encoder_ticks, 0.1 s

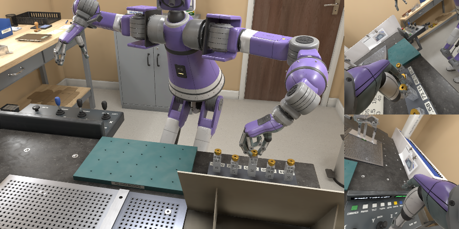R joints 120 97 -66 143 80 -91 61, 351 -332 272, 0 0 -100, 95 -30 0, 96, tips 15 -12 123, 21 106 124, 4 106 125, -13 107 122. L joints 126 88 -110 83 128 -74 -82, 406 457 118, -1 0 -100, -36 93 0, 13, tips 15 -31 124, 24 -60 126, 7 -60 125, -10 -43 55. Torso joints 442. Camera 1225 641 695, -76 -44 -48, -50 87 -1
3417,3147,1299,3673,2960,1010,2747,96,15,-12,123,21,106,124,4,106,125,-13,107,122,3482,3047,799,2988,3510,1206,1114,13,15,-31,124,24,-60,126,7,-60,125,-10,-43,55,442

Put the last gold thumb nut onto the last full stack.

3419,3147,1302,3673,2963,1008,2746,96,15,-12,123,21,106,124,4,106,125,-13,107,122,3470,2942,783,2867,3542,1033,849,0,17,-45,120,22,-51,123,6,-55,124,-10,-43,55,441
